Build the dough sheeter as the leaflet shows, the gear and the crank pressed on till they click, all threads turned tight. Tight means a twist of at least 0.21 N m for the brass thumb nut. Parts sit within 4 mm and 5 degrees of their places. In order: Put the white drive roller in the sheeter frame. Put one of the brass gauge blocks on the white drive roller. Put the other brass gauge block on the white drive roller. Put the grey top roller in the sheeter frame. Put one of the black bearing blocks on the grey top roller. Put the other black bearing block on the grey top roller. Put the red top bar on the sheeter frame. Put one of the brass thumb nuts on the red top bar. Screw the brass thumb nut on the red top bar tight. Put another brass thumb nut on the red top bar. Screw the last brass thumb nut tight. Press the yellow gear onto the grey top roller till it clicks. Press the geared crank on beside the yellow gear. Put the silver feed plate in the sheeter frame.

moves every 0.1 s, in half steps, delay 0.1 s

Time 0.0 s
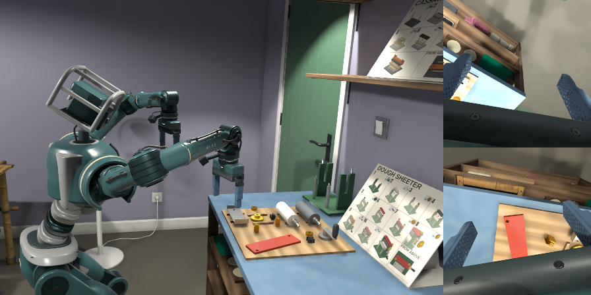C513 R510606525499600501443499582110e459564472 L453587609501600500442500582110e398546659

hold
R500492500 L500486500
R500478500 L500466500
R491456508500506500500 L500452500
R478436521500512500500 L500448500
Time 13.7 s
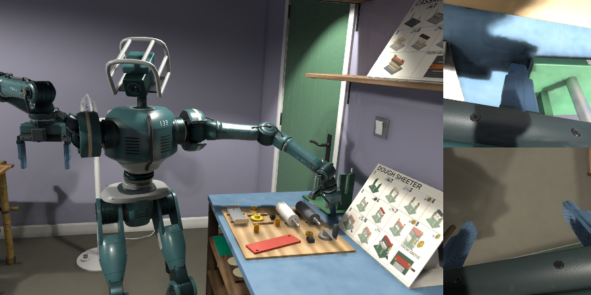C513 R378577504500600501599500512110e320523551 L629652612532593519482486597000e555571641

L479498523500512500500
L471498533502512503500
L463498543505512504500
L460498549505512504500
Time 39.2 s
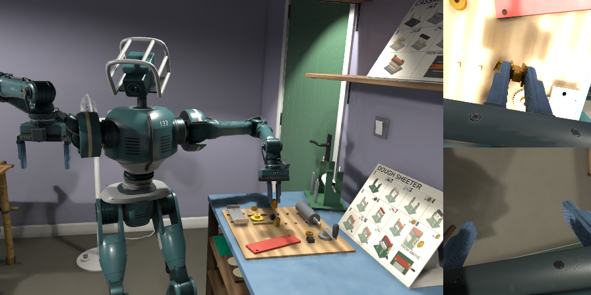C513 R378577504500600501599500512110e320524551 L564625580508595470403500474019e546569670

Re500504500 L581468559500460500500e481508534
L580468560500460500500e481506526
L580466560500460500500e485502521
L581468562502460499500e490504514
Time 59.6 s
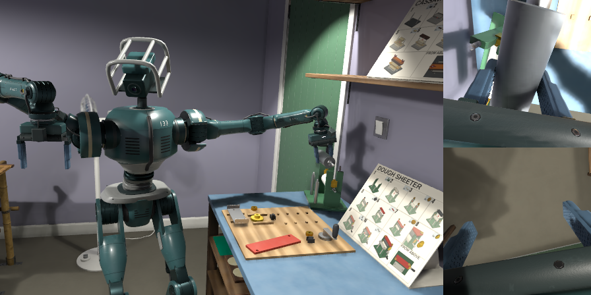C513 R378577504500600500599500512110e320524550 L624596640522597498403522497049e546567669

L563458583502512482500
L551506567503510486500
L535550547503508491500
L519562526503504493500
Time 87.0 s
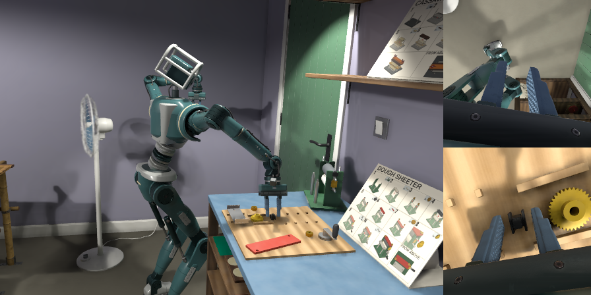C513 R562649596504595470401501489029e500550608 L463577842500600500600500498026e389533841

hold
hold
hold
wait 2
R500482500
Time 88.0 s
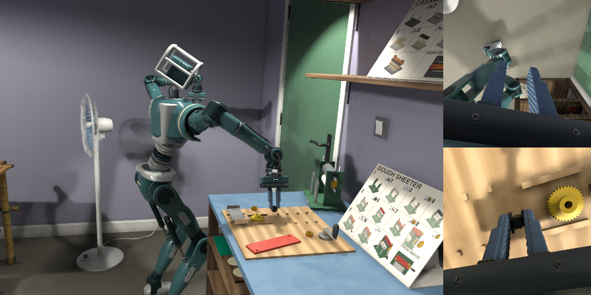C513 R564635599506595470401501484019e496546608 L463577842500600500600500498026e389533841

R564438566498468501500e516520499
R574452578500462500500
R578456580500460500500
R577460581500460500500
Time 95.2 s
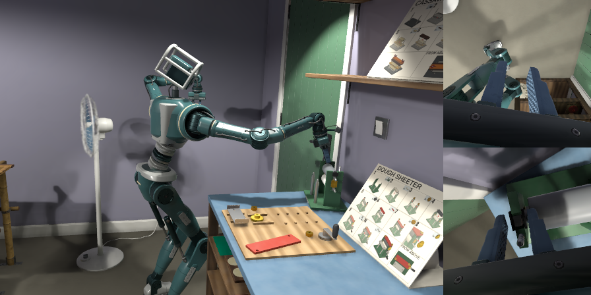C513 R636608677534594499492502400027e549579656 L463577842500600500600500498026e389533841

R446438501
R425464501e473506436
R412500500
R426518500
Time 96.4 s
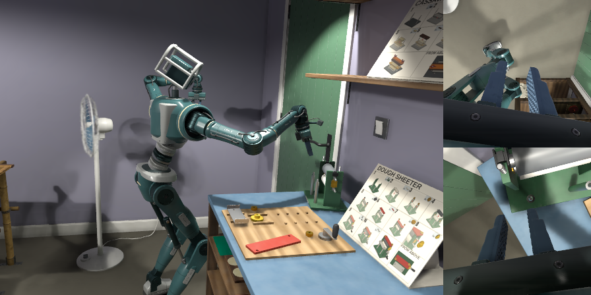C513 R613601675534594499491502400027e537582634 L464578840500600500600500498026e389533838

B455476475
B452475473
B456477476
B466482481
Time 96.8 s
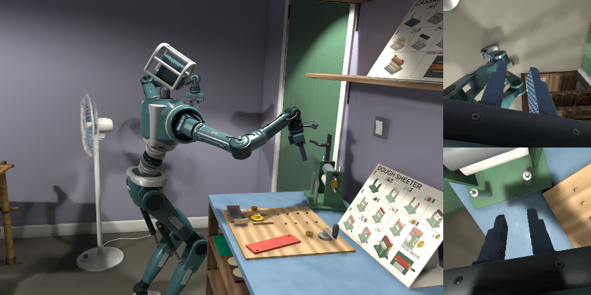C513 R598601644534594497484502401027e519582608 L460577820500600500600500490026e386533823

B480489489
hold
hold
hold
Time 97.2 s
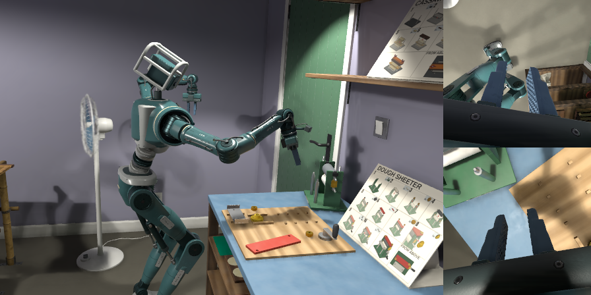C513 R591601632534594496481503402027e513582602 L458577812500600500599500488026e384533819

hold
hold
hold
hold
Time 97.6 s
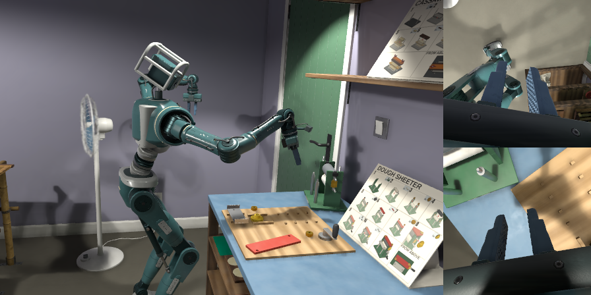C513 R591601633534594496481502402027e514582602 L459577812500600500599500488026e385533819

R495504484503512501500
R488510467507526503500
R479518442512544504500
R472524423518558505500
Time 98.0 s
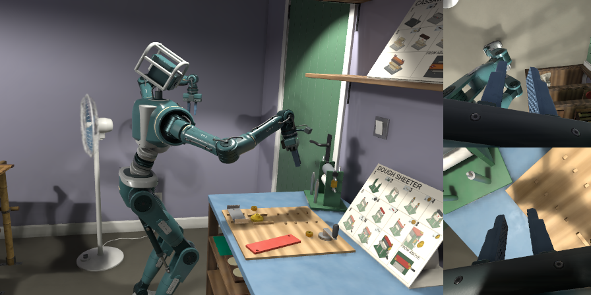C513 R589603627531595494464506407027e511582599 L459577812500600500599500488026e385533819

R466526410520568506500
R465526409520570506540
R465526409520572506540
R466526410519572507540
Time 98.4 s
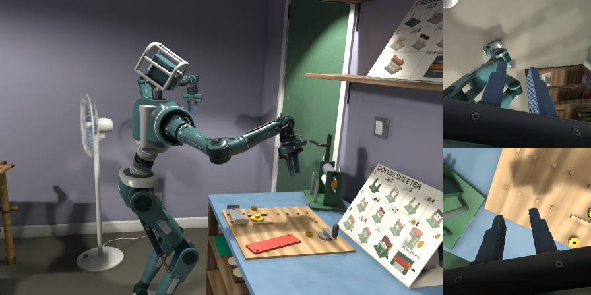C513 R582609608524597495423516438040e501579589 L458577812500600500599500488026e384533819

R467526409516572506532
R466528407516572506500
R465528409515572505500
R465526409513572506500
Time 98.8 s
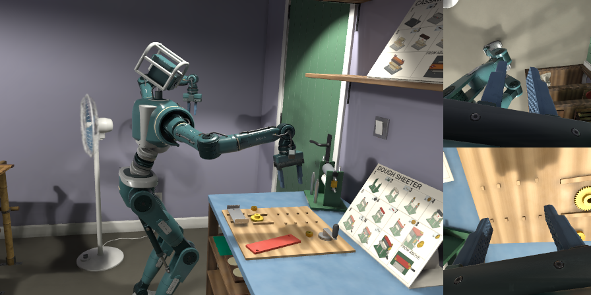C513 R575615588517598496402516488072e492572582 L459577812500600500599500488026e385533819

R465526409512572507500
R465526409510572508500
R465526409508574509500
R466526410507574507500
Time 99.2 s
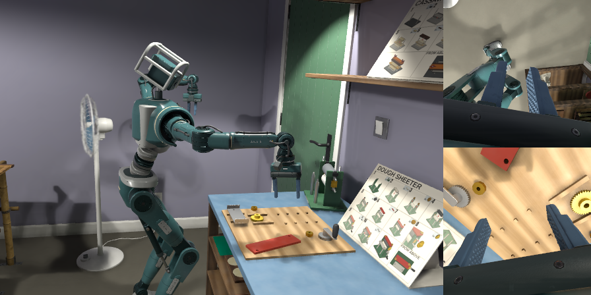C513 R568620569509600497409510541072e488568580 L458577812500600500599500488026e384533819

R466526410507572507500
R467528412507570507500
R469546422507564507500
R474564438504552507500
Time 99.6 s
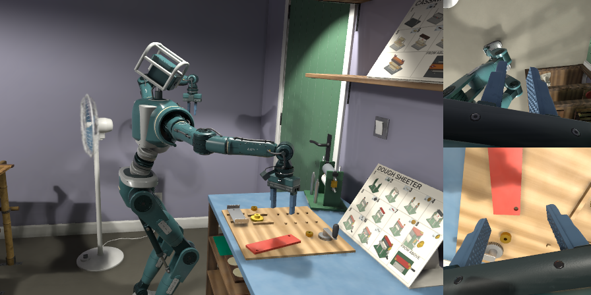C513 R561627551502600500440502580072e491572582 L458577812500600500599500488026e384533819

R486564464500530504500
R497550488499510503500
R499526498
R501508502
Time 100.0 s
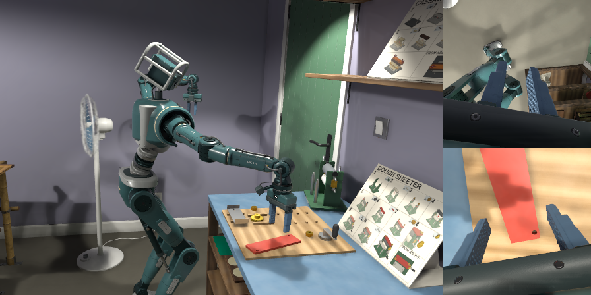C513 R559638546500600501452499588072e495578584 L459577812500600500599500488026e384533819

hold
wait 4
R501500502
hold
hold
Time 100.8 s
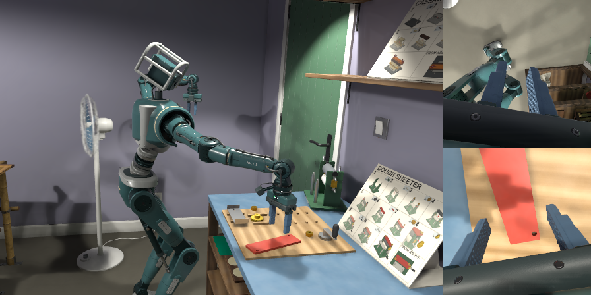C513 R560637547500600500452500588072e495578584 L458577812500600500599500488026e385533819

hold
R499502498500512500500
R499502498500526500500
R496502498499548498500
R493504497499564498500
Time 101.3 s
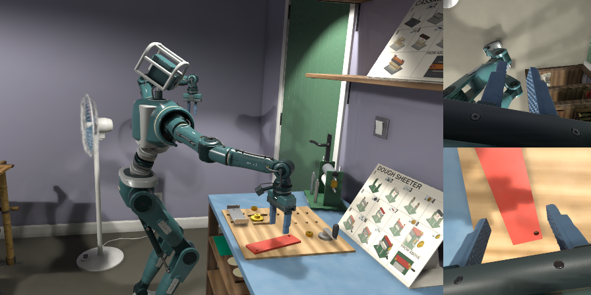C513 R559638546500600501463500593072e494578584 L458577812500600500599500488026e385533819

R491504494500572500500
R492504495502574499500
R492504495502576499500
R491502494500578500500
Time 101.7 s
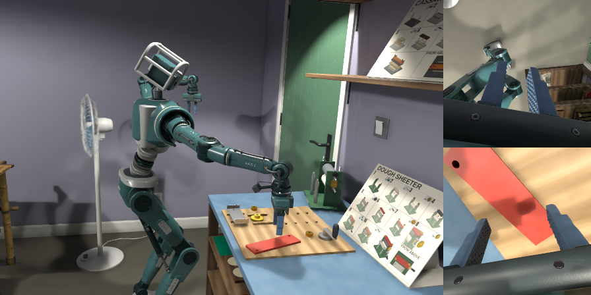C513 R558639545500600501515499599072e493577583 L459577812500600500599500488026e385533819

R492502495500578500500
R492504495499576498500
R492504495499576498500
R492504495500576500500
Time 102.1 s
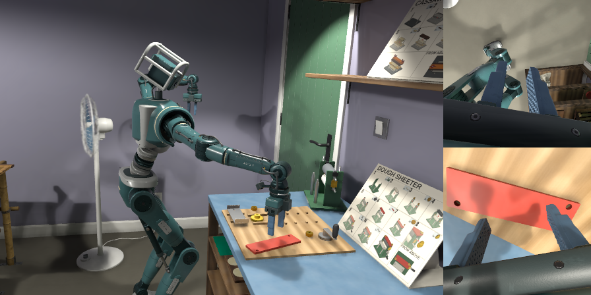C513 R556639544501600500565499576072e491575582 L459577812500600500599500488026e385533819

R495504496500576500500
R492504495500576500500
R491504494500578500500
R491504494500578500500
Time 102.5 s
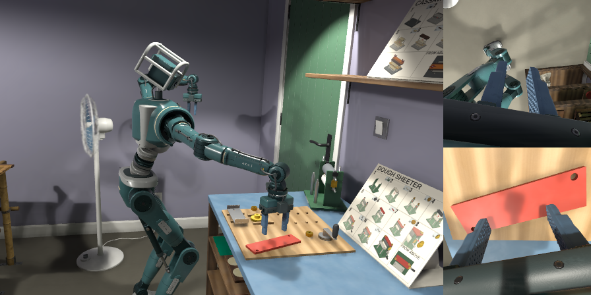C513 R554640543500600501596500529072e491575581 L459577812500600500599500488026e385533819

R493504497501576497500
R492502495499576498500
R492502495500576500500
R492504495500576500500
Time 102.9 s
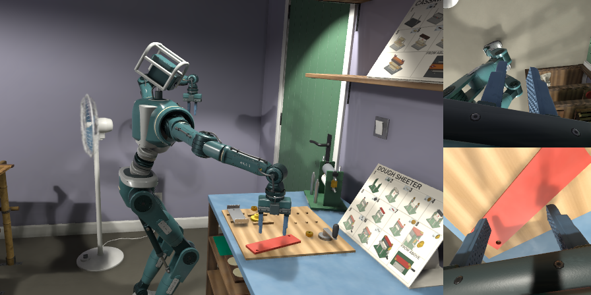C513 R553641542501600500597499474072e489573581 L458577812500600500599500488026e385533819

R492506495500576500500
R492506495500576500500
R494514494502574499500
R494524494500566500500
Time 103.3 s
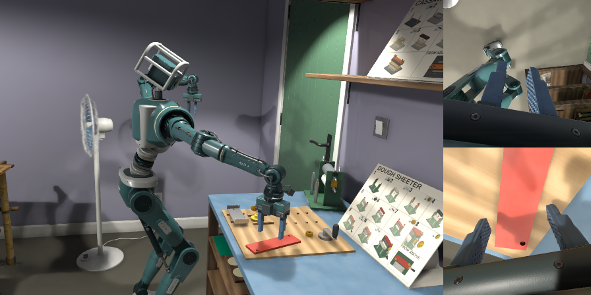C513 R551642542500600501568500427072e489572580 L458577812500600500599500488026e385533819

R496538498500542500500
R498544501500518500500
R501536502e509520506
R501524502500500500472
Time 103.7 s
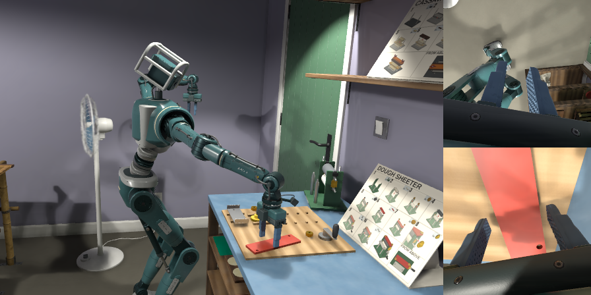C513 R551650541500600501547501412072e490577582 L458577812500600500599500488026e385533819

R500512500
hold
hold
hold
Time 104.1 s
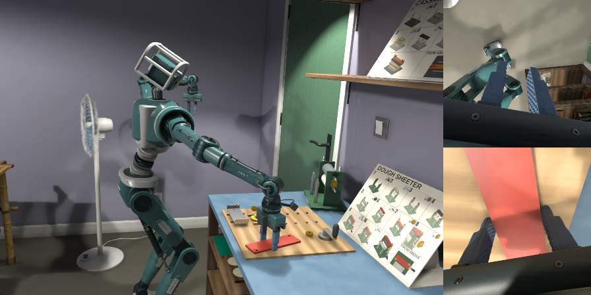C513 R551652541501600501547501412058e491578582 L458577812500600500599500488026e385533819

hold
R500482500
R501460502
R504424509499496498500
R508402523499492498500
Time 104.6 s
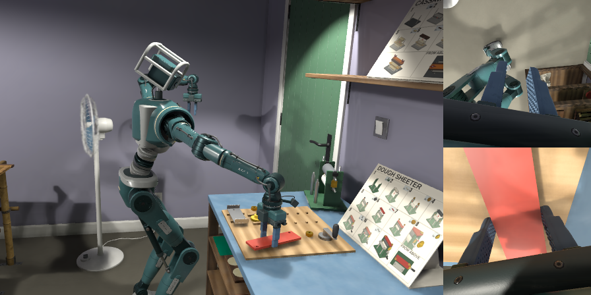C513 R551645542501600501548501412058e489571580 L459577812500600500599500488026e385533819

R515406552500482500500
R523426580502474499500
R527448597502470499500
R530456605502468499500
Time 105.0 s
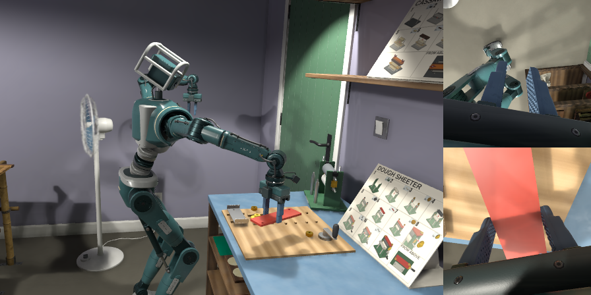C513 R555629557501600500562500422058e485557579 L459577812500600500599500488026e385533819

R530462609502466499500
R531462606500464500500
R531464606501464502500
R532466608503466501500e523576502
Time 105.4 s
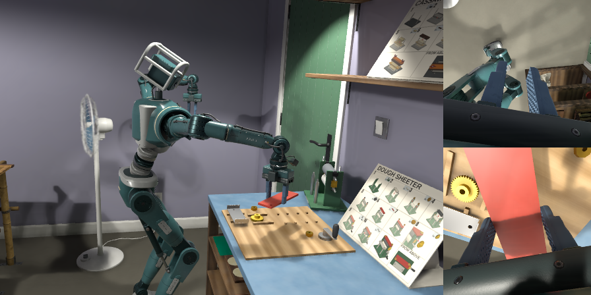C513 R561621579500600500580500440058e486558580 L458577812500600500599500488026e385533819

R527468601502468499500e536628512
R529468596502470499500e549634532
R530466597500470500500e562590548
R531462606500468500500e564542551
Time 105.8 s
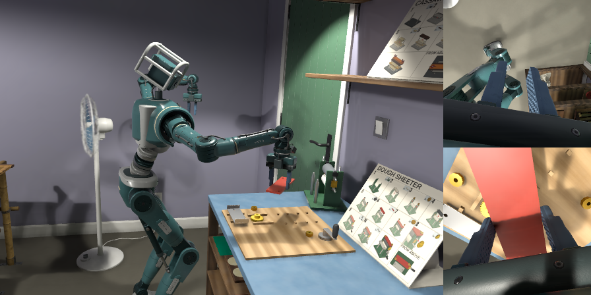C513 R567614600500600501592501460058e496581586 L459577812500600500599500488026e385533819

R530460609500466500500e561514551
R530462609502466499500e559498550
R530462609502464499500e558488553
R530462609502464499500e554478553
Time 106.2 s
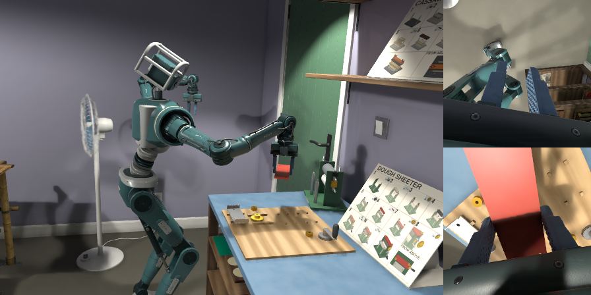C513 R573607623500600500599500485058e509582597 L459577812500600500599500488026e385533819

R529462607500466500500e554468558
R531462606500466500500e550468563
R531462606502466499500e549466568
R529462607502466499500e545464573
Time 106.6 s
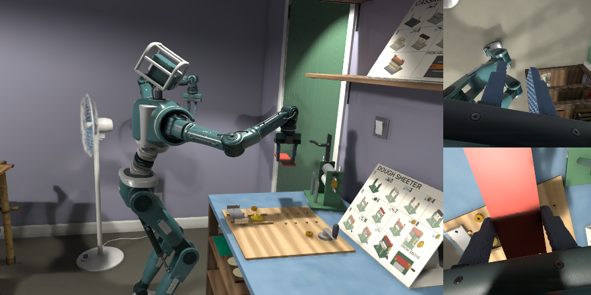C513 R579599645499600500599501510058e520575610 L459578812500600500599500488026e385533819

R528462606500466500500e542458580
R527464604499466498500e535450580 Le500500500
R525470586501472497500e524452566
R517478560502480499500e514458548
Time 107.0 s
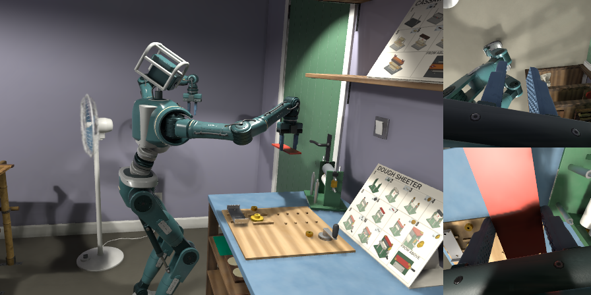C513 R584592666500600499594500533058e528565626 L459577812500600500599500488026e385533819

R508486531
R502494511500496500500
hold
hold
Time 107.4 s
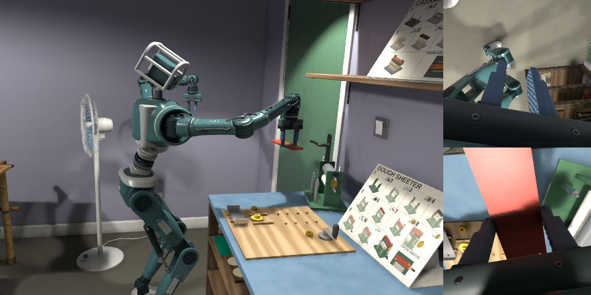C513 R586591670500600499593500538058e528562630 L459577812500600500599500488026e384533819

hold
B502503500
B506509500
B512517499
B517524499
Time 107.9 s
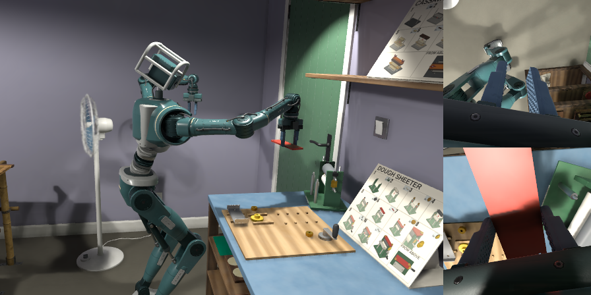C513 R586591674500600500593500538058e529562634 L459577816500600500599500488026e385533823

B521529499
B523532499
B523533499
B522532499
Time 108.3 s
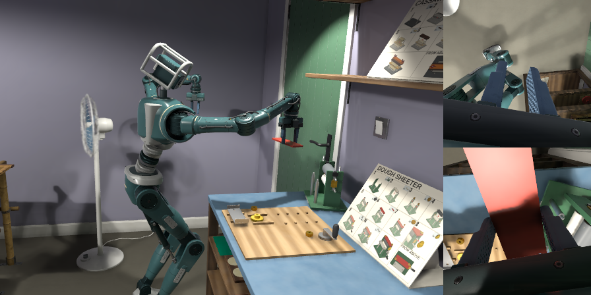C513 R590591689500600499593500537058e532562649 L463577832500600500599500487026e389533839

B520529499
B517525499
B513518499
B507510500
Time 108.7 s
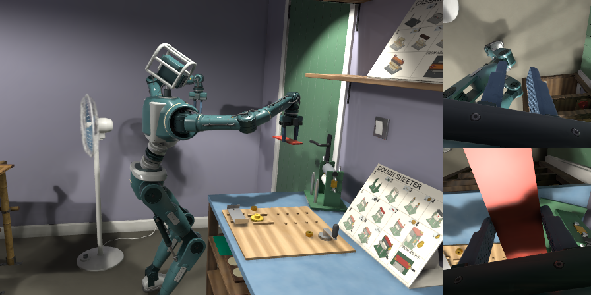C513 R592591702500600499593501537058e535562662 L466578845500600500599500487026e392533852

B504503498
B509500492
B521501482
B534502472
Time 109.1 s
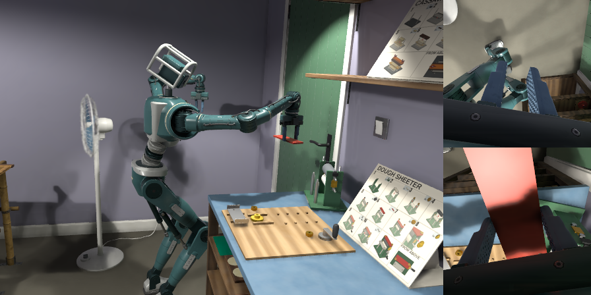C513 R594590700500600500594500535058e536562662 L472577846500600500599500485026e398533855

B544503462
B553503455
B560503449
B565503445
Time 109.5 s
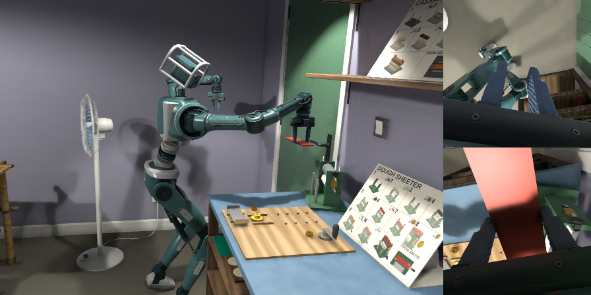C513 R609590688500600500597500523058e546562657 L505577848500600500596500472026e434533867

B567503442
B567503442
B565503444
B562502447
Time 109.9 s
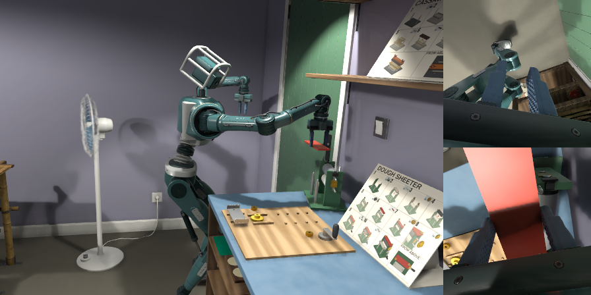C513 R625591670500600500600500506058e558562650 L550577845500600500590500457026e482533875

B556502452
B547502459
B537502468
B525502478
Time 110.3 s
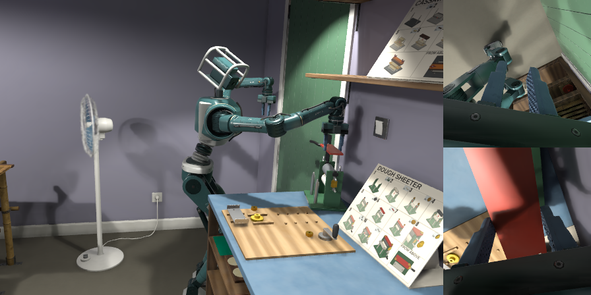C513 R635591654499600500600501494058e566562642 L583578837500600500584500446026e519533875

B514502488
hold
hold
hold
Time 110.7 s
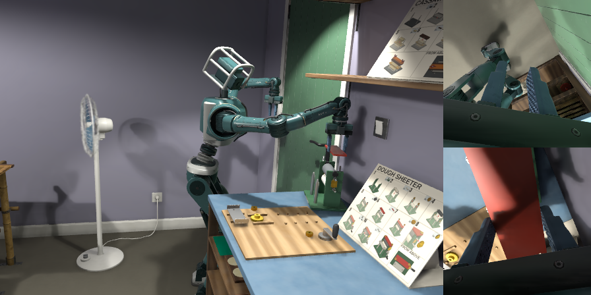C513 R636591651500600500600500492058e567562641 L588577836500600500583500444026e525533875

hold
hold
hold
hold
R484512505502498499500e486506483
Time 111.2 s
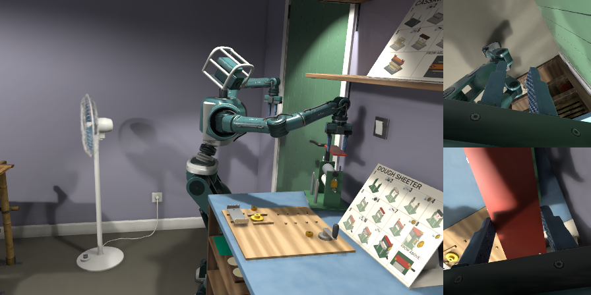C513 R636591651500600500600500492058e567562641 L587577836500600500583500444026e525533875

R472526508504498500500e467510467
R473540506504498500500e473516470
R486542504e484518482
R497528502
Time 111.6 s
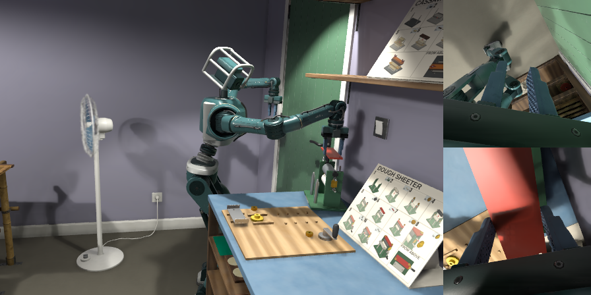C513 R632597653500600502600500493058e562566636 L587577836500600500583500444026e525533875

hold
hold
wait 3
R497498499
hold
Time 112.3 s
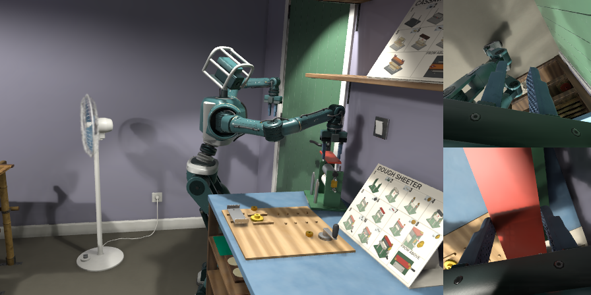C513 R632599653500600502600500493058e562566636 L588577836500600500583500444026e525533875

hold
hold
R502500496
R507502493
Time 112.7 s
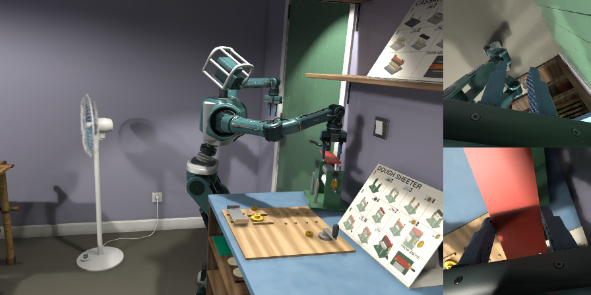C513 R632599652500600502600500493058e562566635 L588577836500600500583500444026e525533875

R511508491500502500500
R509516492498502501500
R505520497
R502520499
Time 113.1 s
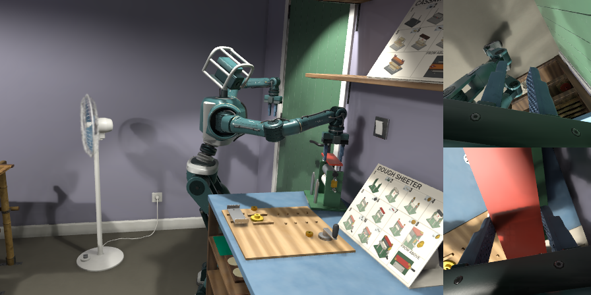C513 R634603651500600501600500492058e563567636 L588577836500600500583500444026e525533875

R500520500
R500518500
R498516501
R498514501
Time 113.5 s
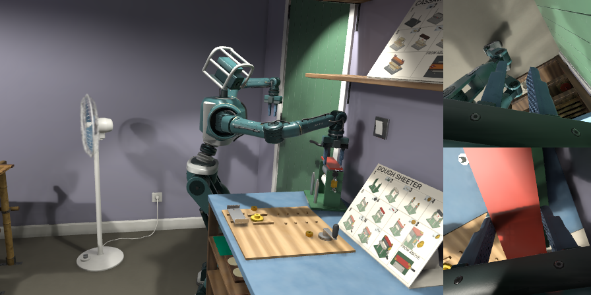C513 R634607651500600501600501492058e562569636 L588577836500600500583500444026e525533875

R500510500
hold
R500500500
hold
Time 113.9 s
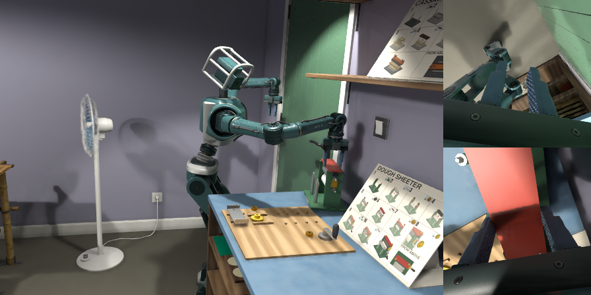C513 R634609651499600501600501492058e562570636 L588577836500600500583500444026e525533875

hold
R498500501500500500510
hold
R500500500
hold
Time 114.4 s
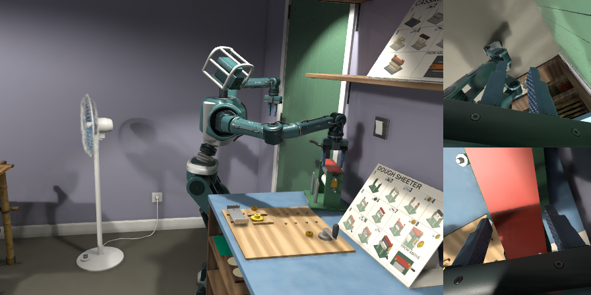C513 R634608651500600501600501492068e562570636 L587577836500600500583500444026e525533875

R500490500
R500472500
R488454496500494500500
R464444488500484500500
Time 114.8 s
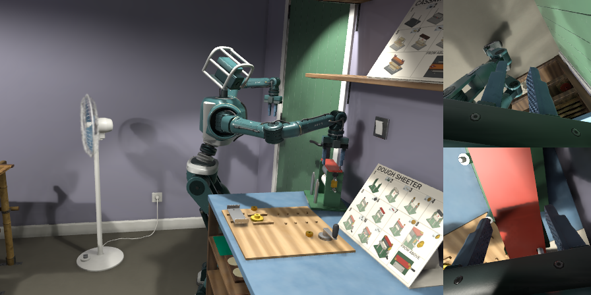C513 R633603651500600501600501494068e562568636 L588577836500600500583500444026e525533875

R437462476500472500500
R419494471502464499500
R413524468501462502474
R411532469501460502500e411508448
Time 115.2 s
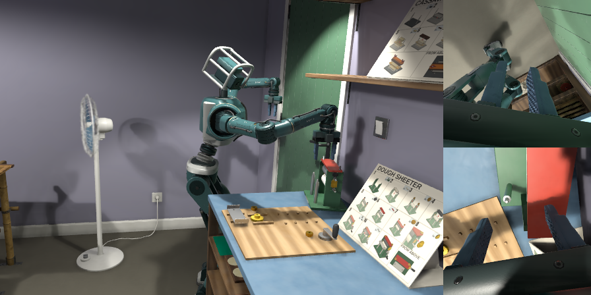C513 R618600645500600501599500517064e549569626 L587577836500600500583500444026e525533875

R409534470500460500500
R408534469500460500500
R408534469501460502500
R410532468501460502500
